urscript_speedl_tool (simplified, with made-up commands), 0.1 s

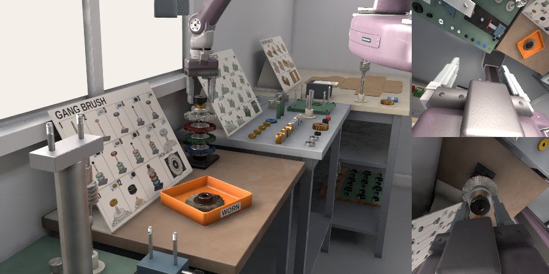R -12 288 1363, -1 100 0, 96 1 28, 55. L -44 8 625, 0 100 0, 11 0 99, 94. Base. Camera 497, 0 29 96, 100 -1 0

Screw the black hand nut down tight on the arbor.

right: speedl(in_tool([-0.007, 0.000, -0.006, 0.01, -0.02, -2.04]), a=5)
right: rq_move(106)
left: speedl(in_tool([0.000, 0.000, 0.000, 0.00, 0.00, 0.00]), a=5)
left: rq_move(0)
set_base([0.000, 0.000, 0.00])
